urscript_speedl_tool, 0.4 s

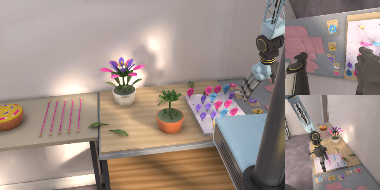R 554 691 1172, 16 96 21, -99 16 1, 152, tips 0 -92 176, 30 90 178, 0 90 178, -30 90 178. Camera 864, -2 51 86, 100 3 0

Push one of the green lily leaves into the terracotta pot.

speedl(in_tool([-0.197, 0.171, 0.025, -0.06, -0.09, 0.08]), a=5)
rq_move(0)
set_thumb([0.000, 0.000, 0.000])
set_index([0.000, 0.000, 0.000])
set_middle([0.000, 0.000, 0.000])
set_ring([0.000, 0.000, 0.000])
